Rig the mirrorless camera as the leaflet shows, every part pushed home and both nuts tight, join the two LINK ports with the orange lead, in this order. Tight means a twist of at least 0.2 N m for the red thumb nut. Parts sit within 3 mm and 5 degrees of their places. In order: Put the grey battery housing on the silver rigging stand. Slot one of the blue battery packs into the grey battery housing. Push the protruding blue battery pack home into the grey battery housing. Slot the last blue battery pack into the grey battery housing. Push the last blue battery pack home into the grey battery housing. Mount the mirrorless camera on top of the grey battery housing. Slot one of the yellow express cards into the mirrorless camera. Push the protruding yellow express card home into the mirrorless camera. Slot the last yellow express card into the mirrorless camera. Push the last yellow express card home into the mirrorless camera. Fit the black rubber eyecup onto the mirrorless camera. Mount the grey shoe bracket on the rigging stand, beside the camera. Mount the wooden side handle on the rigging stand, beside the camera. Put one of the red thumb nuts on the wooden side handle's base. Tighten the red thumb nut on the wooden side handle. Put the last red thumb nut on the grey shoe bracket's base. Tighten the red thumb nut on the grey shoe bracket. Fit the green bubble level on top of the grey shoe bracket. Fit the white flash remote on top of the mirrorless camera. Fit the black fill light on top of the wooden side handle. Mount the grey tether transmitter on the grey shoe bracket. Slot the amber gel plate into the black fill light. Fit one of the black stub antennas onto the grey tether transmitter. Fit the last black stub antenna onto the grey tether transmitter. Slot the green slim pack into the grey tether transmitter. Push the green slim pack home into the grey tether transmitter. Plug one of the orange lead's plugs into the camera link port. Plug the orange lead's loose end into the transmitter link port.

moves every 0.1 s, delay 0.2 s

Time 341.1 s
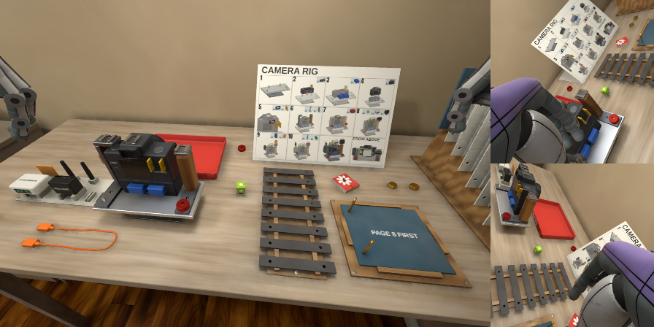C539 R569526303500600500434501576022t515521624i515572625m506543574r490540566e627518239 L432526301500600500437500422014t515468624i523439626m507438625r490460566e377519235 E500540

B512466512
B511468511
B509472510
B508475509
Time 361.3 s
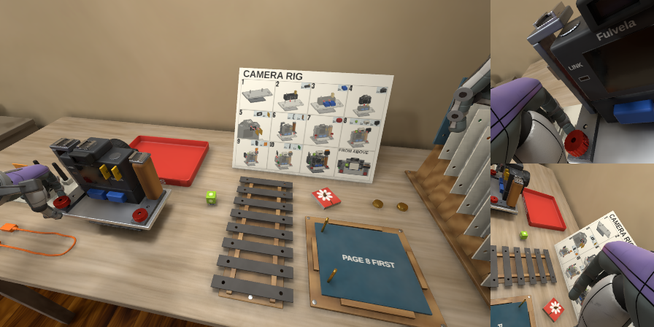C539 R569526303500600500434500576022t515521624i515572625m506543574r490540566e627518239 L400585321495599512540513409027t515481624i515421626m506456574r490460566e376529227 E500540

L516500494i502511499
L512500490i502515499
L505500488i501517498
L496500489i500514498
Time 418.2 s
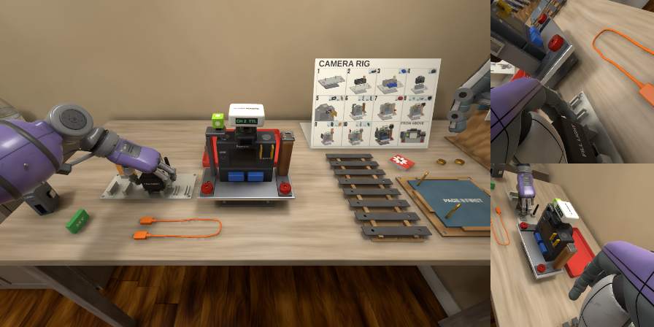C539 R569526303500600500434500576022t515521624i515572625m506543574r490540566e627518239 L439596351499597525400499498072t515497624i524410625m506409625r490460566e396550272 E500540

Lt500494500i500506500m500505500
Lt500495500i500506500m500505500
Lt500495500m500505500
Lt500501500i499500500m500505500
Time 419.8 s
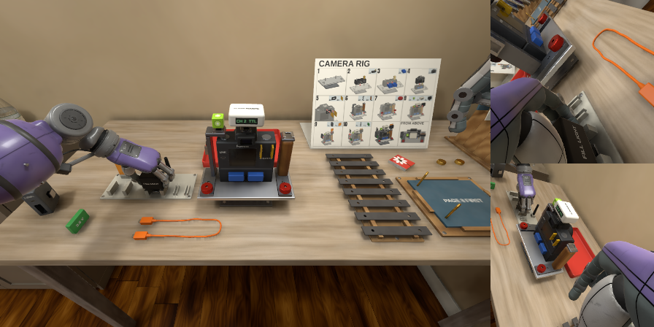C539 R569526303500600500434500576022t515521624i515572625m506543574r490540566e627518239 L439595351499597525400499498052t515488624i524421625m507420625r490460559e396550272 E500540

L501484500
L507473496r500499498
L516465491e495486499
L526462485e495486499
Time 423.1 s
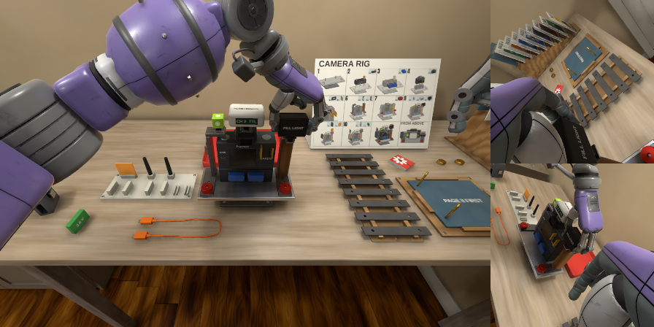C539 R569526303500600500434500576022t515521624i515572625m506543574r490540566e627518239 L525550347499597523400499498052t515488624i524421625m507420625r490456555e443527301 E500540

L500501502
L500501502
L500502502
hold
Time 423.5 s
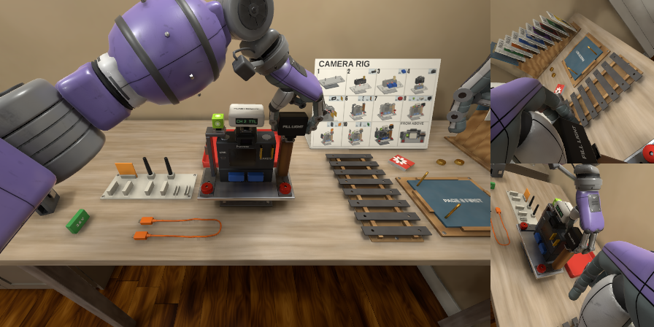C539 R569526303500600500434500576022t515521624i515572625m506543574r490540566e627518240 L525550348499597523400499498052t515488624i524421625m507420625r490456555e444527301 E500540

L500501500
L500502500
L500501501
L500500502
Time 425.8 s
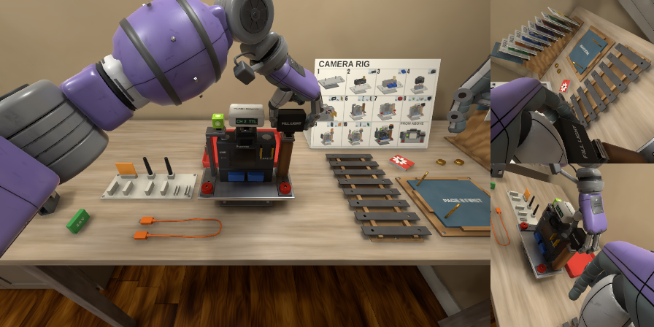C539 R569526303500600500434500576022t515521624i515572625m506543574r490540566e627518240 L525551353499595532400499498051t518488625i525421625m507421626r490457556e444528302 E500540

L499502508
hold
hold
L499502510
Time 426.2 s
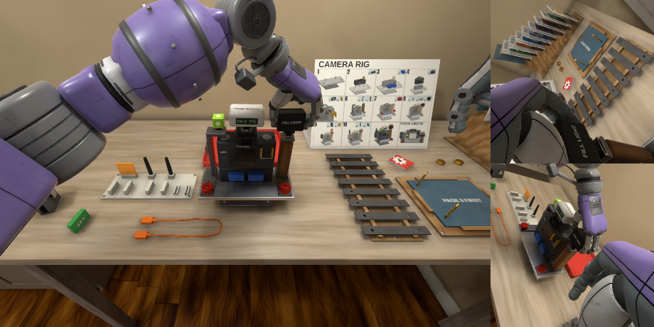C539 R569526303500600500434500576022t515521624i515572625m506543574r490540566e627518240 L525550354498593536400498498051t519487625i525421625m508421626r490457556e444528302 E500540

L499502511
L499502512
L499502513
L499502513
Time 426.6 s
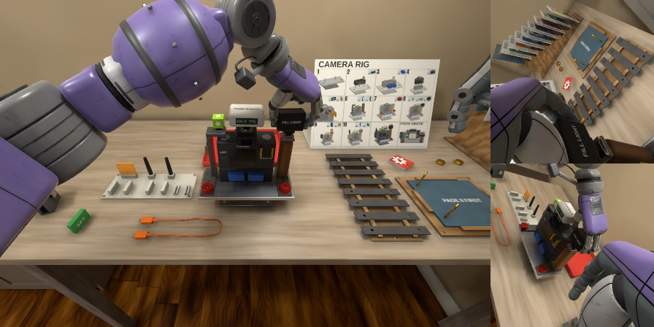C539 R569526303500600500434500576022t515521624i515572625m506543574r490540566e627518240 L526550354498593536400498499051t520488625i525421625m508422626r490457556e444528302 E500540

hold
hold
L499502509499498499500t499471494i498514498m498513496
L499502506495498499500t499500500i500501500m500501500
L499502503493499499500t500501500i500499500m500499500
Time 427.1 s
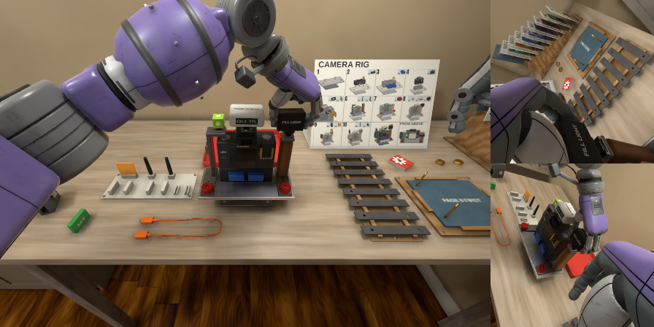C539 R569526303500600500434500576022t515521624i515572625m506543574r490540566e627518240 L526550355498594535400498499052t521488625i526421625m508421626r490457556e445528302 E500540

L499502500493499499500t500501500i500499500m500499500
L499502497494499499500t500501500i499498500m500498500
L499501496495499500500t500502500i500498500m500498500
L500500497t498507499i499492500m499492499r500501504
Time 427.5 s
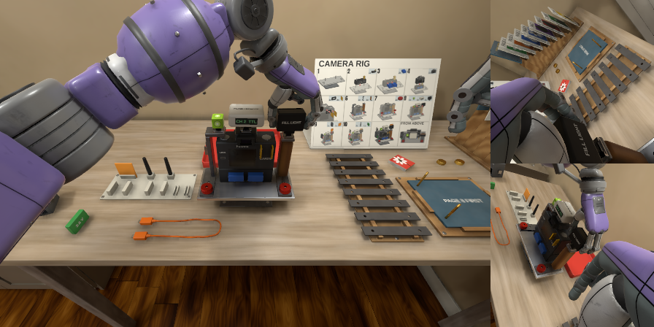C539 R569526303500600500434501576022t515521624i515572625m506543574r490540566e627518239 L525551353499597525400499498057t521491624i526419625m508419626r490457556e446527302 E500540

L500499499499500500500t496508500i499489500m498488499r500501505
Lt496505500i499492500m498492499r500501505
Lt496501500i499498500m499498500r500501505
L500499500t498502500i499498500m500498500r500501505
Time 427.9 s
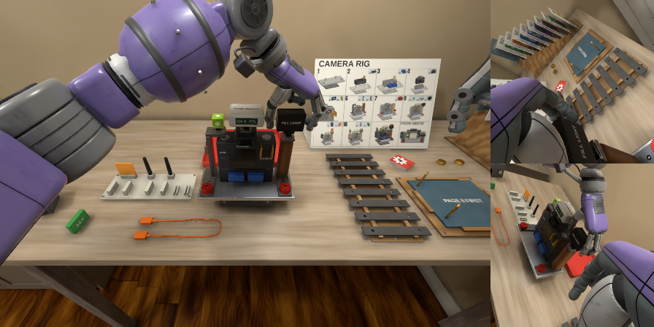C539 R569526303500600500434500576022t515521624i515572625m506543574r490540566e627518239 L525551352499597522400499498075t518498624i525409625m506408625r490458561e447527302 E500540

L501493500
L501485499t499502500
L500476492500498500500e497484499
L499472482500494499500
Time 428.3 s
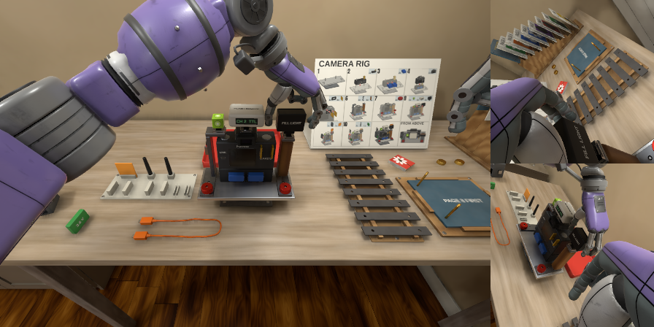C539 R569526303500600500434500576022t515521624i515572625m506543574r490540566e627518239 L525548352499597523400499498078t515500624i524407625m506407625r490459566e447526302 E500540

L497472466500489499500
L491478457500485498500
L475485462500482498500
L458491474499480497500
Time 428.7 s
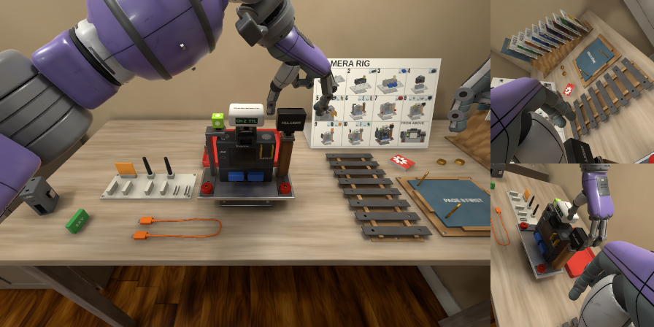C539 R569526303500600500434500576022t515521624i515572625m506543574r490540566e627518239 L524537340497597523401501484078t515500624i524407625m506407625r490459566e440520300 E500540

L447495488498481497500e451499484
L443498496498482498500e450500480
L442499501498483498500
L443500502498484498500
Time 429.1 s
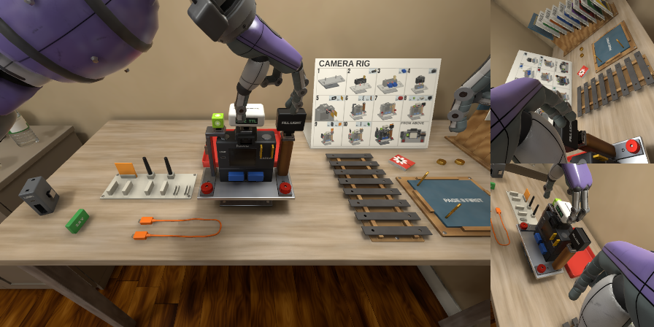C539 R569526303500600500434500576022t515521624i515572625m506543574r490540566e627518239 L504534333495598521409504458078t515500624i524407625m506407625r490459566e420519294 E500540

L443501502498484499500
L444500502499485499500
L443500502499484498500e465501470
L442500502499484498500
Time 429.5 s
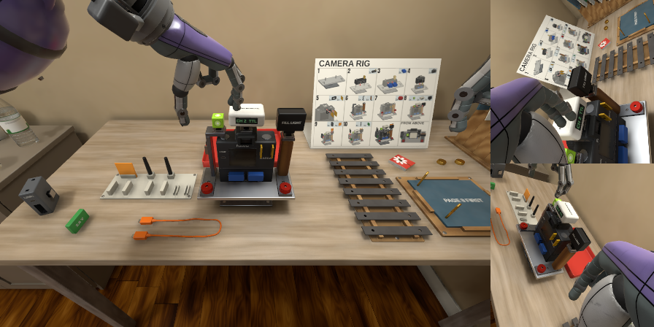C539 R569526303500600500434500576022t515521624i515572625m506543574r490540566e627518239 L481534333493598518422506438078t515500624i524407625m506407625r490459566e404522283 E500540

L442500502498484498500
L444500502498484498500
L443500502499484498500
L444500502499484499500
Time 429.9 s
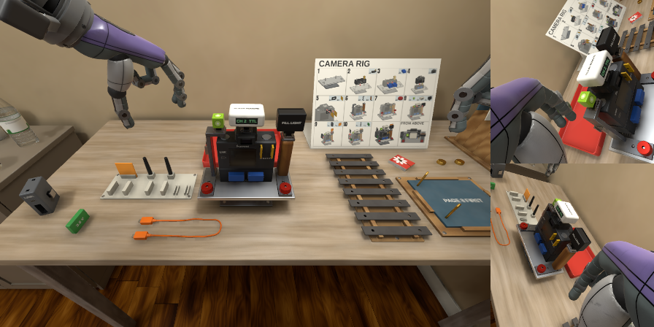C539 R569526303500600500434500576022t515521624i515572625m506543574r490540566e627518239 L456535333493599514438507422078t515500624i524407625m506407625r490459566e391523270 E500540

L443500502499484499500
L443500502499484498500e485499472
L443500502499484498500e486498471
L444499502499484498500
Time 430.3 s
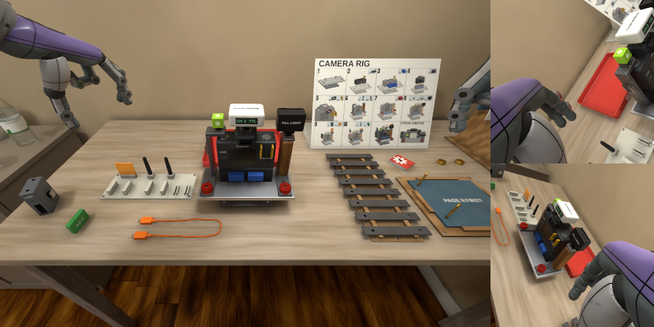C539 R569526303500600500434500576022t515521624i515572625m506543574r490540566e627518239 L433535334493599511458507410078t515500624i524407625m506407625r490459566e383524257 E500540

L442500502499483498500
L443501502499484499500
L442500502499484499500
L444500502499484498500
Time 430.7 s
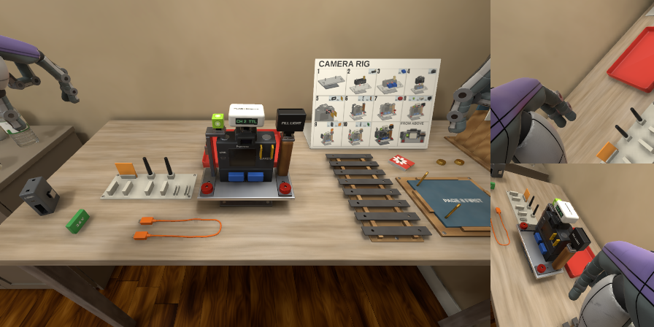C539 R569526303500600500434500576022t515521624i515572625m506543574r490540566e627518239 L409535334494599508481507402078t515500624i524407625m506407625r490459566e380525247 E500540

L444502502499484498500
L445507502499483498500
L450518502498483498500
L459531502498483498500
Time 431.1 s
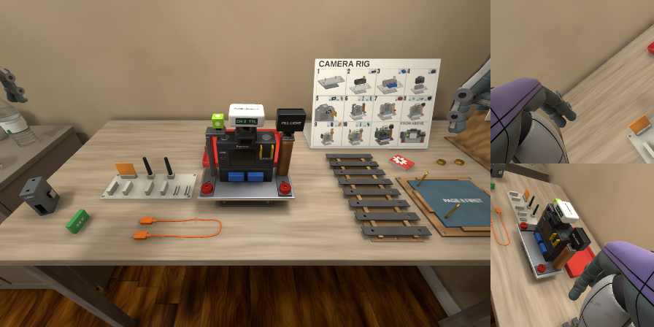C539 R569526303500600500434500576022t515521624i515572625m506543574r490540566e627518239 L385536335496600505504506400078t515500624i524407625m506407625r490459566e378525243 E500540

L474544501499485499500
L486552500499487499500
L496557500499490498500
L499556501499491498500
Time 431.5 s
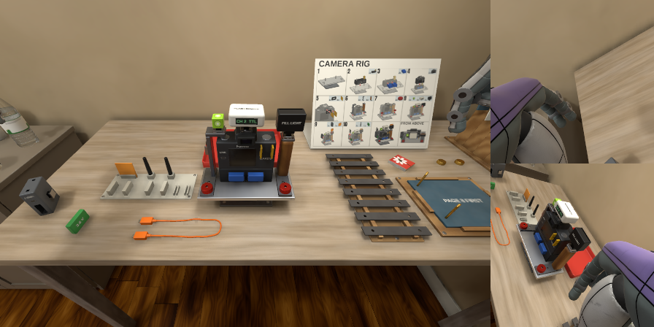C539 R569526303500600500434500576022t515521624i515572625m506543574r490540566e627518239 L373553335498600502526503403078t515500624i524407625m506407625r490459566e377528239 E500540

L500554500499492499500
L500546500499494499500
L501534500
L501520500
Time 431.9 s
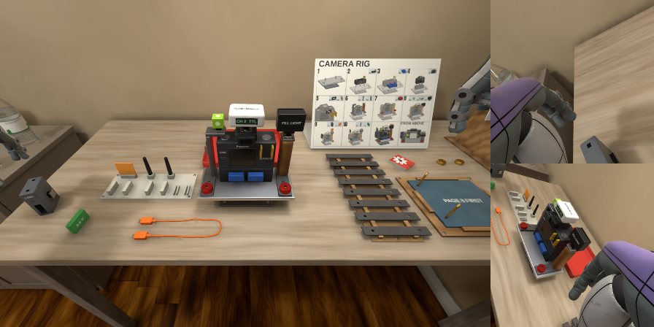C539 R569526303500600500434500576022t515521624i515572625m506543574r490540566e627518239 L373575335500600500537500407078t515500624i524407625m506407625r490459566e377530237 E500540

L500509500
hold
L500500500
hold
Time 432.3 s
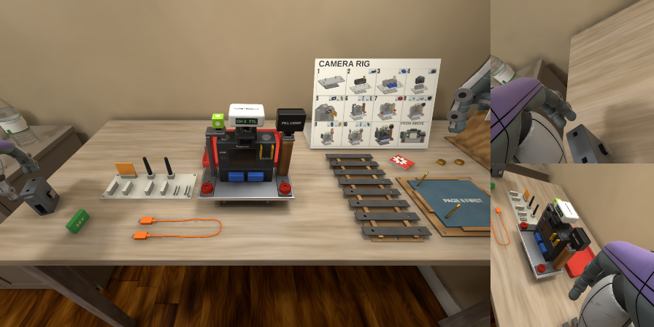C539 R569526303500600500434500576022t515521624i515572625m506543574r490540566e627518239 L373580335500600500537500407078t515500624i524407625m506407625r490459566e377531237 E500540

L500500501
L499503503
L499507506
L498511506
L498513506
L498514503e500499504
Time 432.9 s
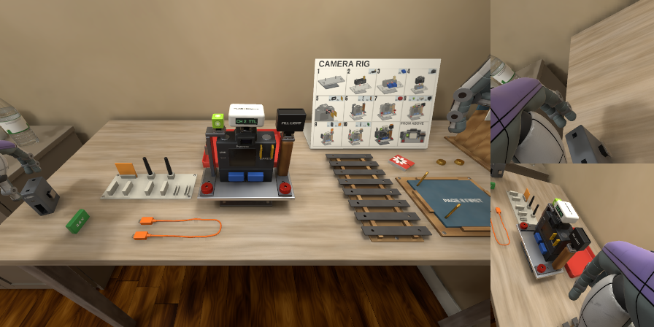C539 R569526303500600500434500576022t515521624i515572625m506543574r490540566e627518239 L373582336500600500537500407078t515500624i524407625m506407625r490459566e377532238 E500540

L500513501
L499509500
L500508500
hold
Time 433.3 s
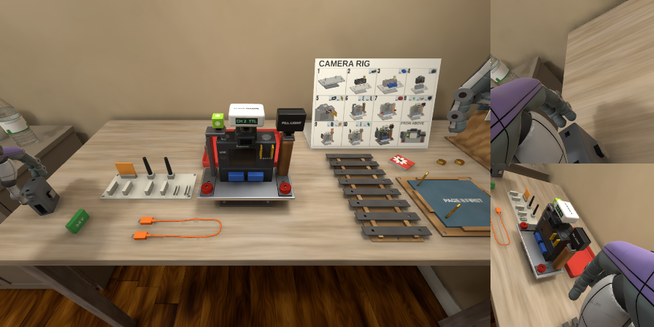C539 R569526303500600500434500576022t515521624i515572625m506543574r490540566e627518239 L372587337500600500537500407078t515500624i524407625m506407625r490459566e378532240 E500540

hold
hold
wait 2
Lt500494500i500505500m500505500
hold
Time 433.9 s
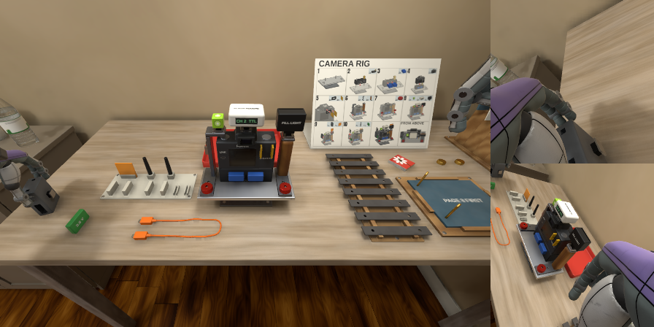C539 R569526303500600500434500576022t515521624i515572625m506543574r490540566e627518239 L372588338500600500537500407078t515500624i524407625m506407625r490459566e378532240 E500540

Lt500494500i500505500m500505500
Lt500495500i500505500m500505500
Lt500495500i500505500m500505500
Lt500495500i500505500m500505500
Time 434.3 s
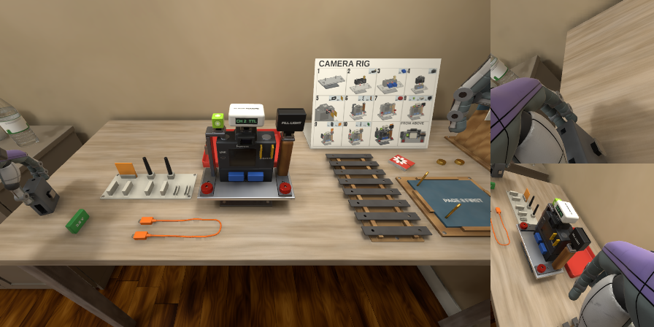C539 R569526303500600500434500576022t515521624i515572625m506543574r490540566e627518239 L372588338500600500537500407066t515493624i524413625m506412625r490459566e378532240 E500540

Lt500495500i500505500m500505500
Lt500496500i500505500m500505500
Li500502500m500502500
Lt501484499i499506500m500506499r500500498
Lt502473496i499511499m500511498r500500497
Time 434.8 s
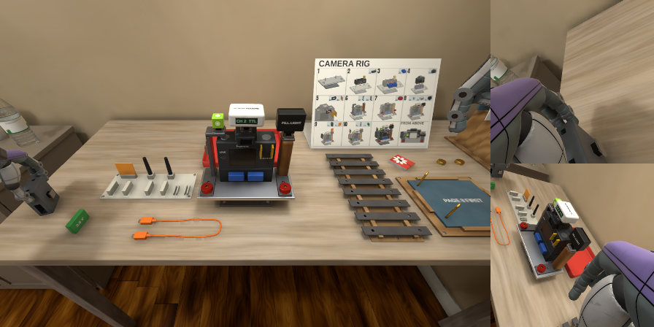C539 R569526303500600500434500576022t515521624i515572625m506543574r490540566e627518239 L372588338500600500537500407057t515490624i524418625m506418625r490459566e378532240 E500540

Lt502470494i499514498m500513497
Lt502470494i499516498m499515497r500500497
Lm499516496r500500497
hold
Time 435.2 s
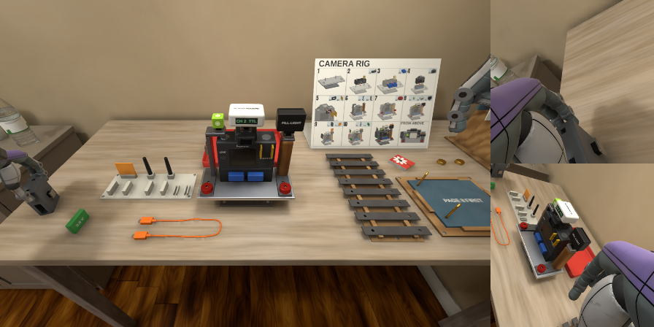C539 R569526303500600500434500576022t515521624i515572625m506543574r490540566e627518239 L372588338500600500537500407054t515487624i524418625m507418625r490459562e378532240 E500540

Li499516498r500500497
hold
L501496500
L501489500r500499498
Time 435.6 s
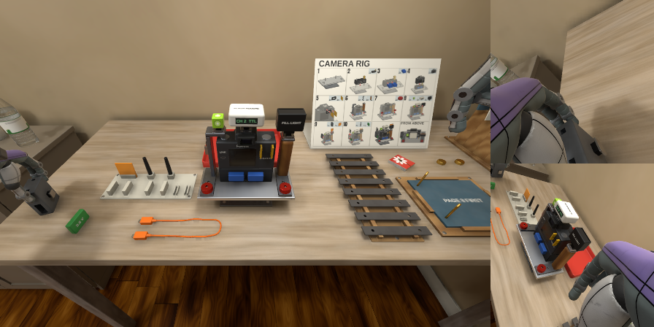C539 R569526303500600500434500576022t515521624i515572625m506543574r490540566e627518239 L372588338500600500537500407054t515487625i524418625m506418625r490459559e378532240 E500540

L508481501
L520475503500502500500
L535474505500504500500t501470494m500515497r500499499
L546478507500506500500
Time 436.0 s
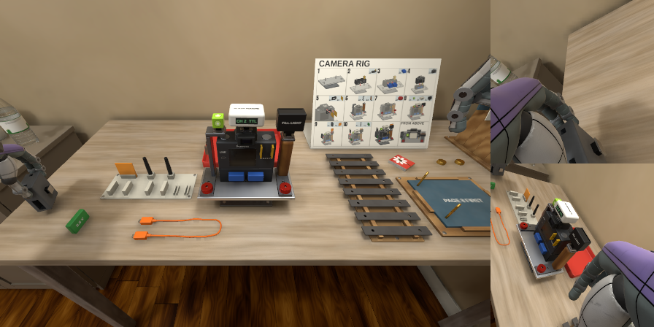C539 R569526303500600500434501576022t515521624i515572625m506543574r490540566e627518239 L376581338500600500536500407054t515487625i524418625m506418625r490458557e378531240 E500540

L553481508500506500500
L556482508500506500500
L557482509500507500500
L555482509500507500500
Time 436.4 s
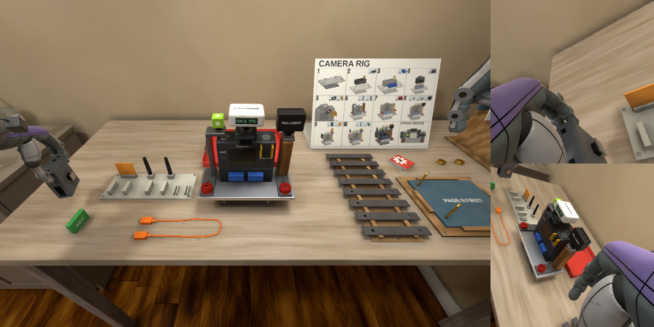C539 R569526303500600500434501576022t515521624i515572625m506543574r490540566e627518239 L397573341500600501528501404054t515487625i524418625m507418625r490458556e379532246 E500540

L555482509500507500500e513498531
L555482508499506500500e514496531
L556482508499506500500
L555483508500507500500
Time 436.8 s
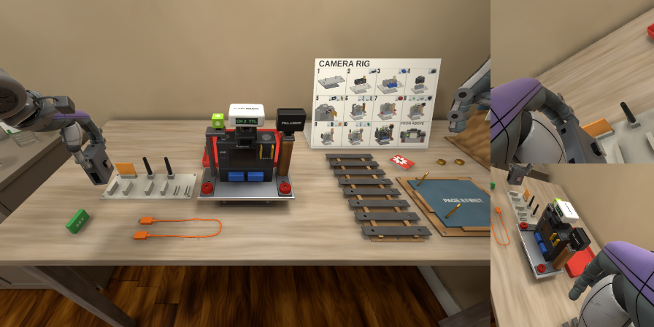C539 R569526303500600500434501576022t515521624i515572625m506543574r490540566e627518239 L420565345500600500519500402054t515487625i524418625m507418625r490458556e384531258 E500540

L556482508500507499500
L556482508500507499500
L555482508500506500500e529492534
L555482508500506500500t503470494r499499499e532489533
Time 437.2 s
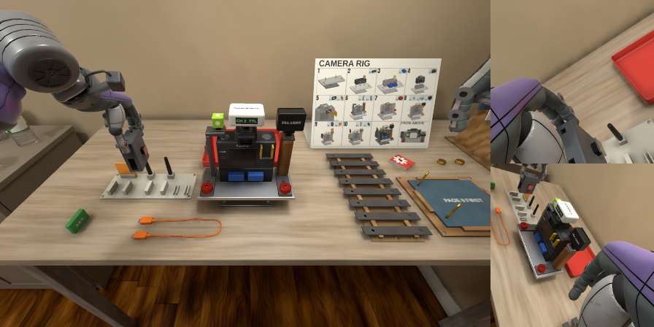C539 R569526303500600500434501576022t515521624i515572625m506543574r490540566e627518240 L443558349500600500510500400054t515487625i524418625m507418625r490458556e393530273 E500540

L554486508500506500500e531491529
L549493506500505500500e530495525
L539499504501503500500e525498519
L526504502
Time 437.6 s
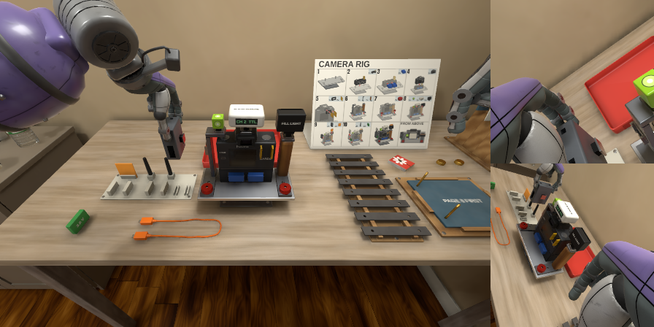C539 R569526303500600500434501576022t515521624i515572625m506543574r490540566e627518239 L465553352500600500502500400054t515487625i524418625m507418625r489457555e406527285 E500540

L512506501
L504504500
hold
hold
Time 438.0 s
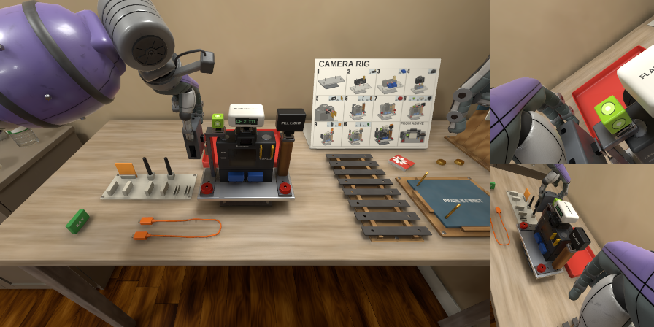C539 R569526303500600500434501576022t515521624i515572625m506543574r490540566e627518239 L472555353500600501501501400054t515487625i524418625m507418625r489457555e411528289 E500540

hold
L500502500499500500500
L500504500
L500504500
L500503500
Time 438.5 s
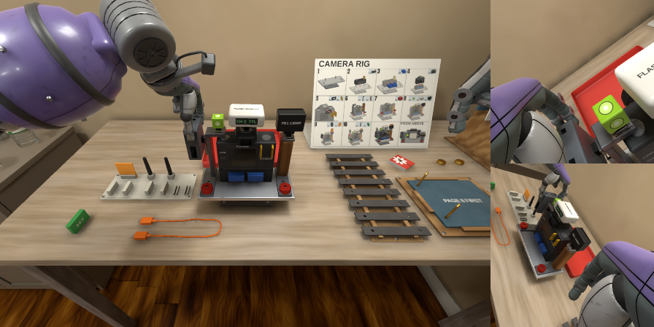C539 R569526303500600500434500576022t515521624i515572625m506543574r490540566e627518239 L472555353500600500501500400054t515487625i524418625m507418625r489457555e411528289 E500540

L500502500
L501502500
L502500500
hold
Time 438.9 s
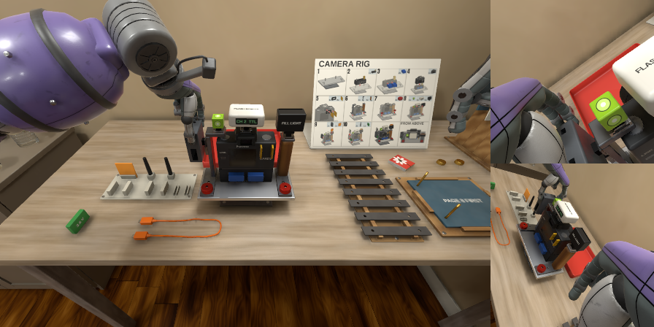C539 R569526303500600500434500576022t515521624i515572625m506543574r490540566e627518239 L472557353500600500500500400054t515487625i524418625m507418625r489457555e411529289 E500540

L501500500
L501500500
L501501500
L500501500
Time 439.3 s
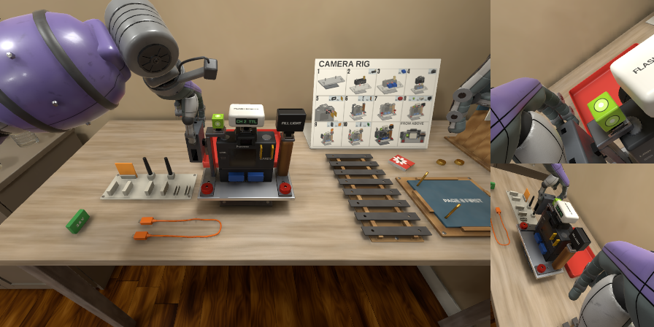C539 R569526303500600500434500576022t515521624i515572625m506543574r490540566e627518239 L472557353500600500501500400054t515487625i524418625m507418625r489457555e411529289 E500540

L499502500
L499502500
hold
hold
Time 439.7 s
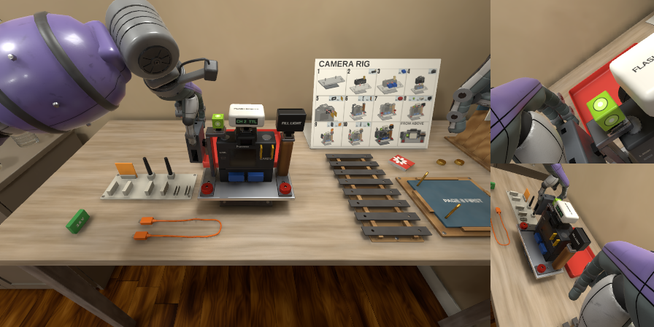C539 R569526303500600500434500576022t515521624i515572625m506543574r490540566e627518239 L472557353500600500500500400054t515487625i524418625m507418625r489457555e411529289 E500540

hold
L500502500
L500504500
L500506500
L500506500
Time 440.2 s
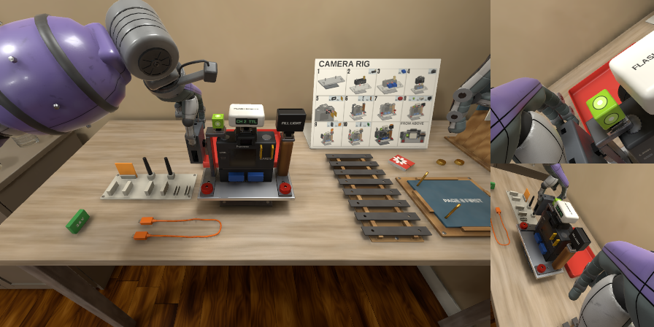C539 R569526303500600500434500576022t515521624i515572625m506543574r490540566e627518239 L472558353500600500500500400054t515487625i524418625m507418625r489457555e411530289 E500540

L500505499
L500505499
L500505500
L500505500
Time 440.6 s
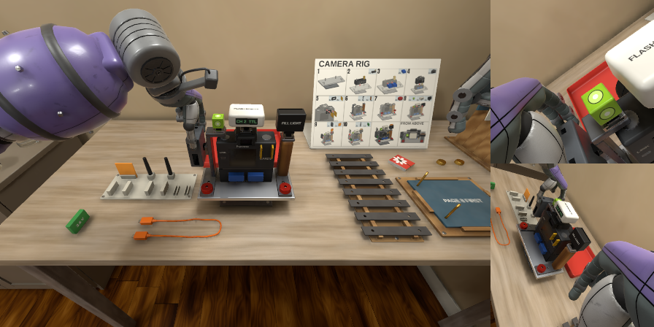C539 R569526303500600500434500576022t515521624i515572625m506543574r490540566e627518239 L472560353500600500501500400054t515487625i524418625m507418625r489457555e410531288 E500540

L500503500
hold
L501503500499500500500
Lt504470494
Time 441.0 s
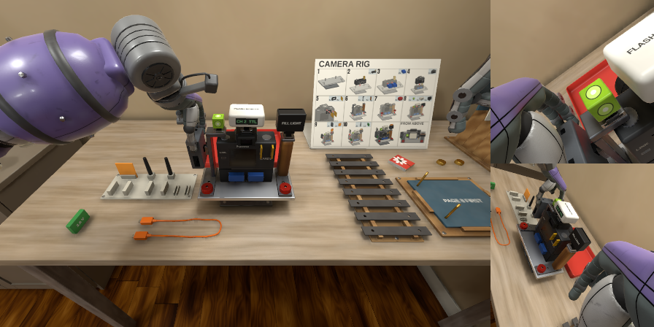C539 R569526303500600500434500576022t515521624i515572625m506543574r490540566e627518240 L472562353500600500501500400054t515487625i524418625m507418625r489457555e410531288 E500540

hold
Lt503477496i499512499m499511498
L500501500t501492500i500504500m500504500
L500500500t500501500i500499500m500499500
Lt500501500i500499500
L500500500t500501500i500498500m500498500
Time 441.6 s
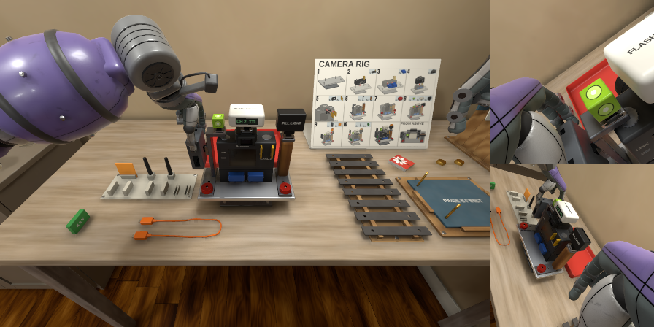C539 R569526303500600500434501576022t515521624i515572625m506543574r490540566e627518239 L472561353500600499501499400058t515489625i524417625m506417626r489457555e410531288 E500540

Lt500502500i500498500m500498500
Lt500506500i500494500m500494500r500501502
Lt500507500i500494500m500494500r500501505
Lt500505500i500496500m500496500
Lt500501500i500499500r501501505
Lr501501505
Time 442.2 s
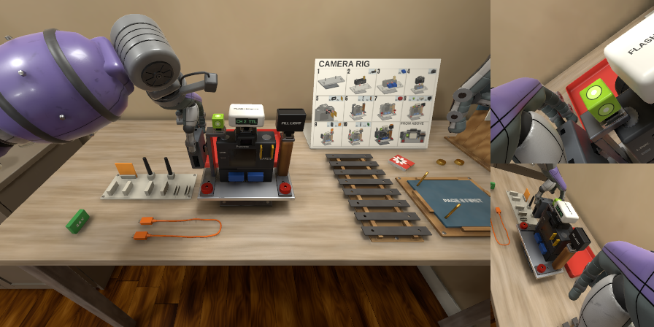C539 R569526303500600500434500576022t515521624i515572625m506543574r490540566e627518239 L472561353500600499501499400070t515496625i524411626m507411626r489458559e410531288 E500540

L500499500t500499500i500502500m500503500r501502506
L500493500t500493500i500508500m500508500r500501504
L499487500t500490500i500511500m500512500
L492483501t500490500i500511500m500512500
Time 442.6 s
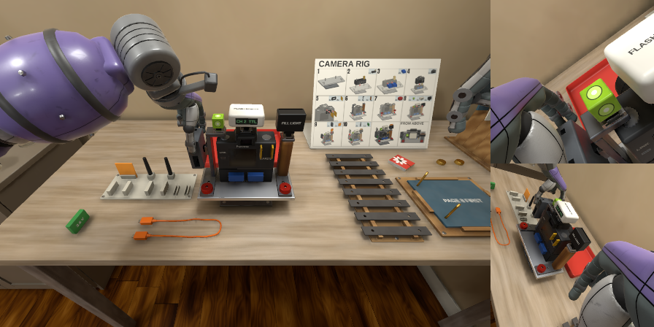C539 R569526303500600500434500576022t515521624i515572625m506543574r490540566e627518239 L472561353500600499501499400069t515496625i524411626m506412626r490459565e410531289 E500540

L484484502t500502500i500512500m500501500
L469495505t500492499i499503499m499504498r500500499e483496488
L457510506t501481498i499506499m499508497r500500497e475503481
L452519507t501477496i499506498m500511497
